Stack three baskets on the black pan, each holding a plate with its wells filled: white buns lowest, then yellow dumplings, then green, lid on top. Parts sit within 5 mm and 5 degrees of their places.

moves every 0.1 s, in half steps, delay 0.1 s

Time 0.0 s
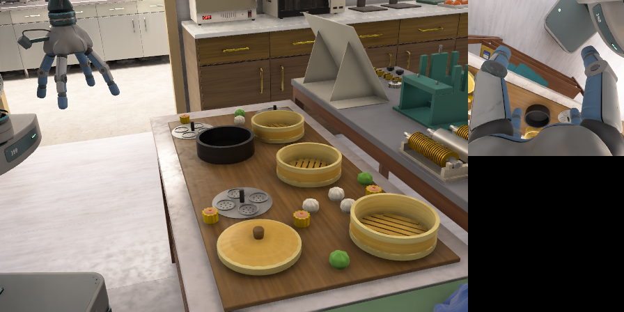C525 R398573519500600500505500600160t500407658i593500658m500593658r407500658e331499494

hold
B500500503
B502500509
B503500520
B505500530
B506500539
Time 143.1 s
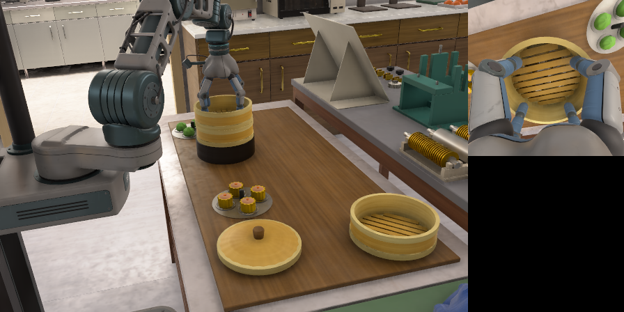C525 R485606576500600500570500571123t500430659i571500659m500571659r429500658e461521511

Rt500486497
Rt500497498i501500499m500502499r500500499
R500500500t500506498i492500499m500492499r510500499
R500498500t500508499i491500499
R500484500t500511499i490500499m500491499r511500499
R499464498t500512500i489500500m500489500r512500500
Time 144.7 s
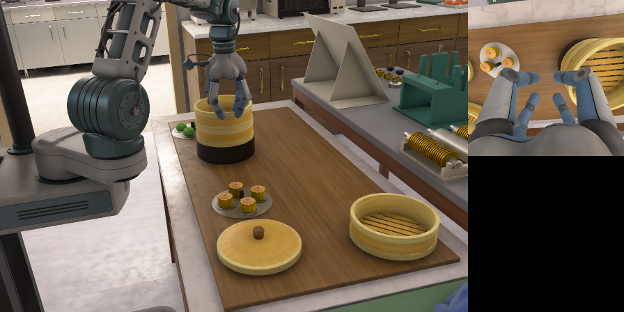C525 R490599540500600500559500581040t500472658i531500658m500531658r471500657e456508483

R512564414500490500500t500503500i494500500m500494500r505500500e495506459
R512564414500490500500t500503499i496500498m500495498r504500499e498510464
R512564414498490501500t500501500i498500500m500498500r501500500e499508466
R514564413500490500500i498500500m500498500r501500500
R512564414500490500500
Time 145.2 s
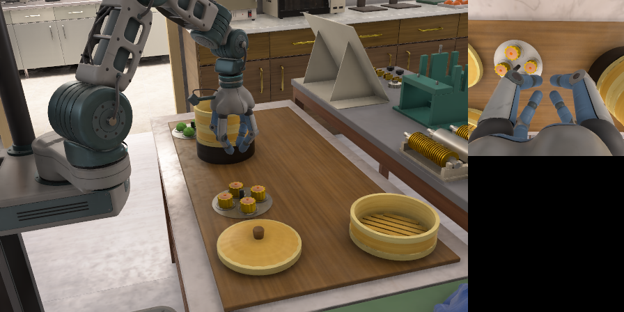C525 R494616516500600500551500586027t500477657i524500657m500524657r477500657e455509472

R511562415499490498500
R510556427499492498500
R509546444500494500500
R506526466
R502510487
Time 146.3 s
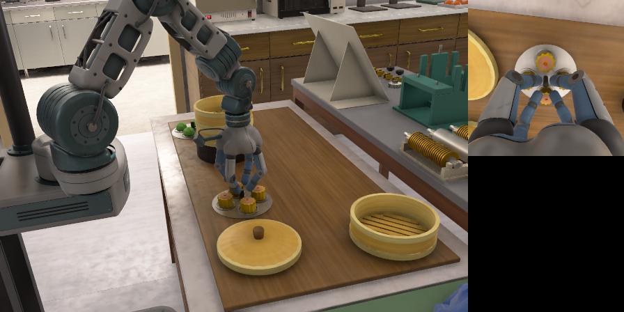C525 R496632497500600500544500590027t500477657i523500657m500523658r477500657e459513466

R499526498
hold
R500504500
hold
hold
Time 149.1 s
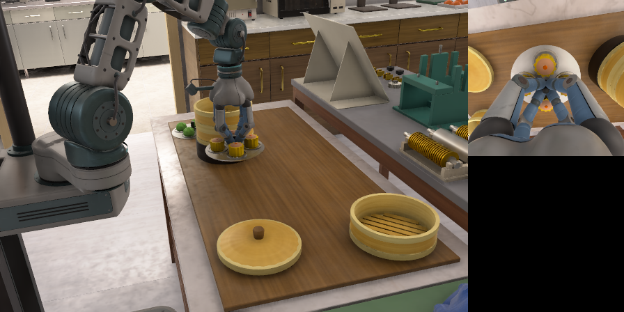C525 R493606519500600499564500577007t500487657i513500657m500513658r486500657e453507470

R487436581500526500500
R486456591500528500500
R486478603500532500500
R484492611500536500500
R482496612500536500500
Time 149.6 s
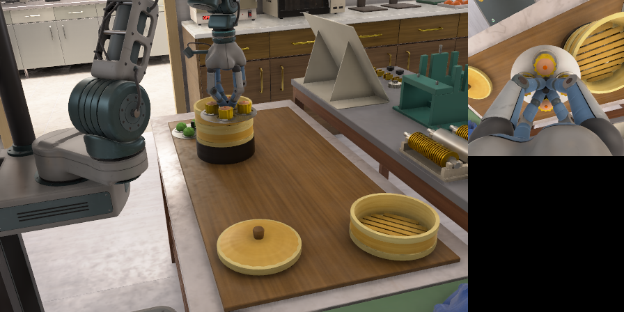C525 R490591542500600499581500558007t500487657i513500657m500513658r486500657e455507482

R484496611502536499500e516534583
R484496611502536499500
R485508597502532499500
R490532573502522499500
R494554541502514499500
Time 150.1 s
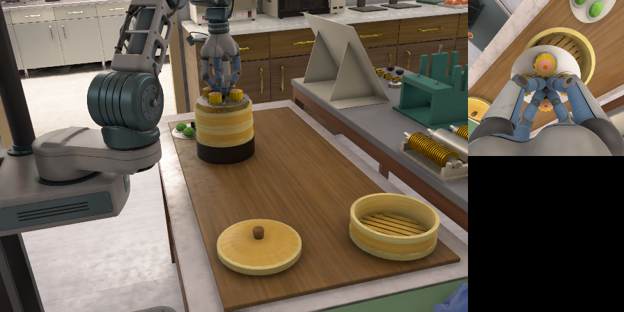C525 R486590569500600499595501532007t500487657i513500657m500513658r486500657e460515505

R499570514
R500568500
R501552497
R501530497
hold
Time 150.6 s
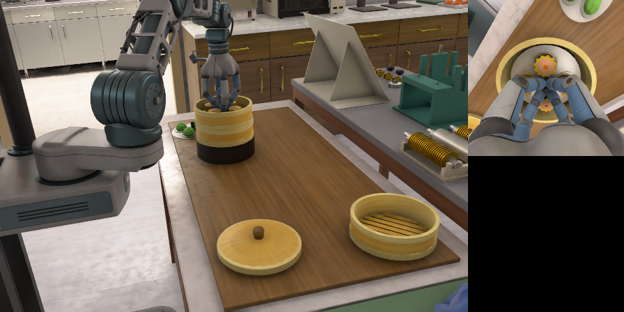C525 R485607577500600499597500523007t500487657i513500657m500513658r486500657e461521512

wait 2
R500500500
R500502500t500508496i489500494m500487493r511500494
Rt500503499i496500498m500496498r504500498
Rt500499500i501500500m500501500r499500500
Rt500497500i503500500m500503500r497500500
Rt500495500i505500500m500505500r495500500
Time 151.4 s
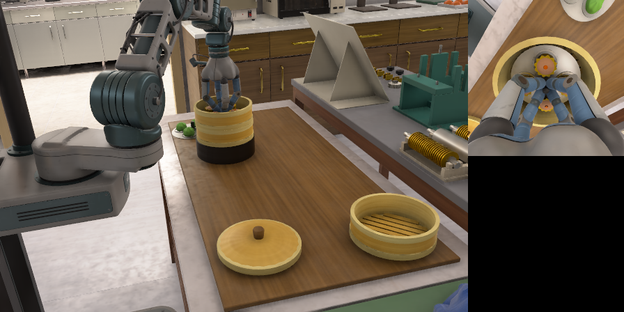C525 R485608576500600500597500523010t500485658i514500658m500514658r485500657e461521512

Rt500492500i508500500m500509499r492500500
Rt500494500i506500500m500507499r495500500
Rt500497500m500504499
R500494500i501500500
R500470500
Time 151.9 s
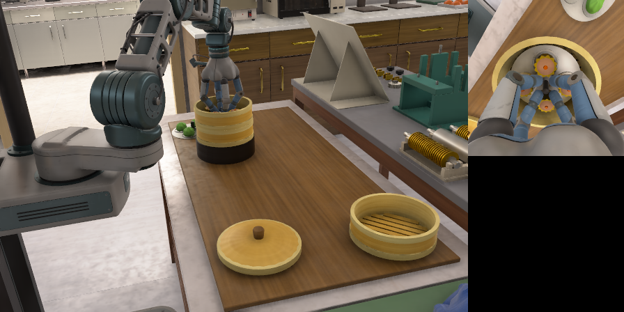C525 R485608576500600500597500523025t500478658i521500657m500522657r479500657e461522512

R501444497
R511436484
R526446466
R546472440e511492452
R559494419e515494443
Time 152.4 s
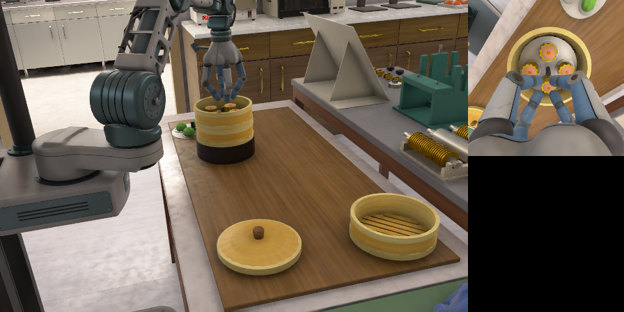C525 R488596572500600500597500523025t500478658i521500657m500522657r479500657e461517507

R567506408
R568510410
R569516411
R568520410
R568524410
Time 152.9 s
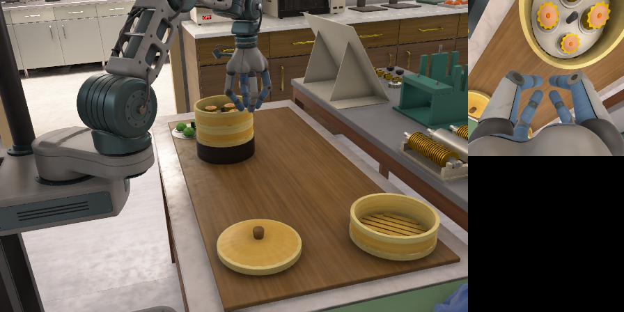C525 R504597550500600500597500523025t500478658i521500657m500522657r479500657e465515492

R566524411
R566524411
R567524412e526516462
R567524412e525520460
R566522411
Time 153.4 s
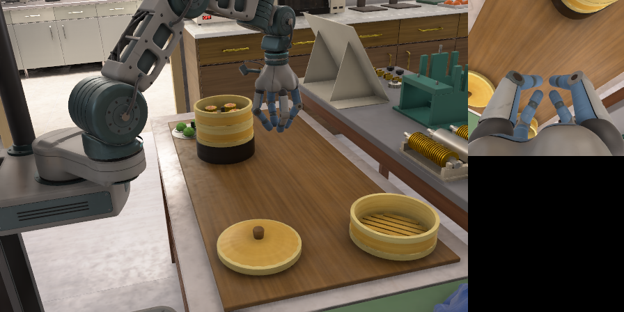C525 R524604524500600500597500523025t500478658i521500657m500522657r479500657e471516481

R566522411
R567524412
R567524412
R567524412
R567522412
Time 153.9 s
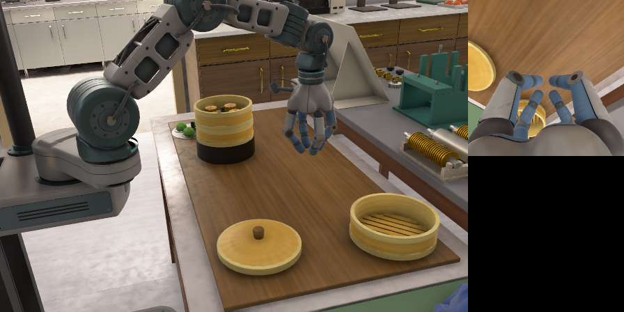C525 R541611501500600500597500523025t500478658i521500657m500522657r479500657e480521471

R567522412
R567524412e540542465
R566524411
R565524409
R567524412
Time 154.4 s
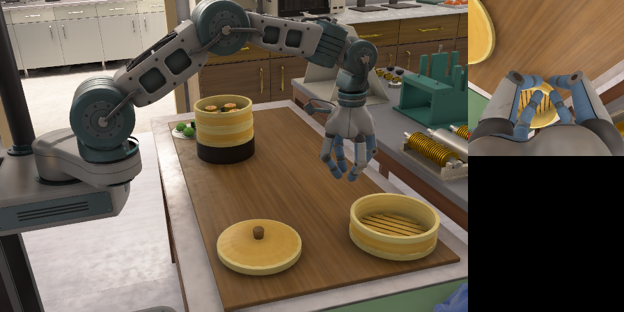C525 R559617477500600500597500523025t500478658i521500657m500522657r479500657e491530462

R568524414
R564524416
R552522430
R540520449
R522512473
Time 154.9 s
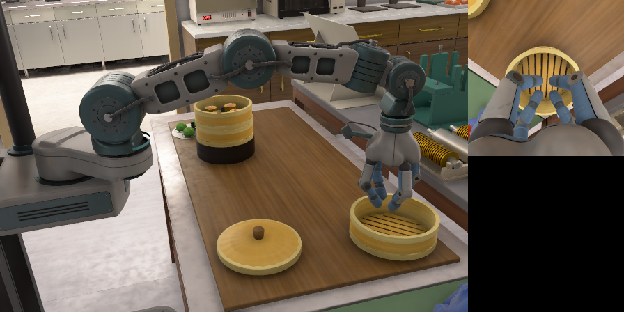C525 R575623456500600500597500523025t500478658i521500657m500522657r479500657e503544455

hold
hold
R501500502
hold
hold
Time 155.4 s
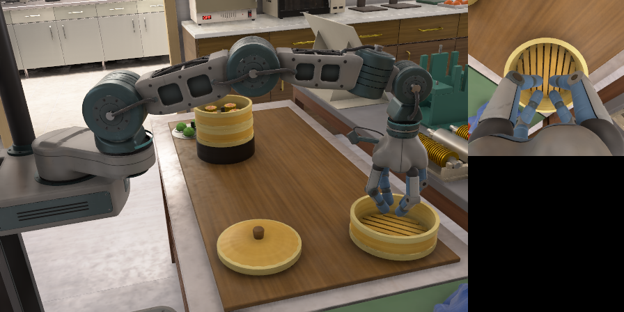C525 R577624454500600500597500523025t500478658i521500657m500522657r479500657e505548455

R500514500t500488500i512500500m500512500r488500500
R500530500t500476500i524500500m500524500r476500500
R500538500t500472500i534500500m500534500r466500500
R503534501500500500500t500468500i534500500m500534500r466500500
R500522500m500523500
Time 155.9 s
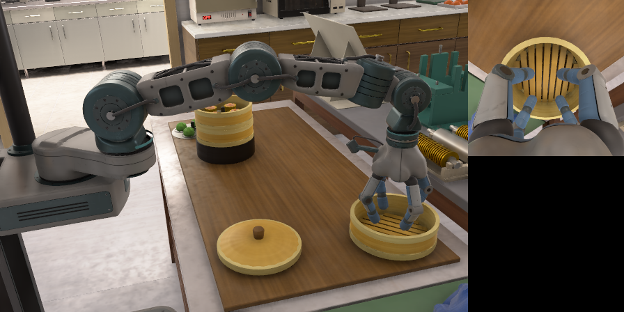C525 R577630454500600500597500523075t500453658i546500658m500547658r454500658e506550455

Rt500487499
hold
hold
hold
Rt500492501i511500500m500511500r490500500
Rt500492501
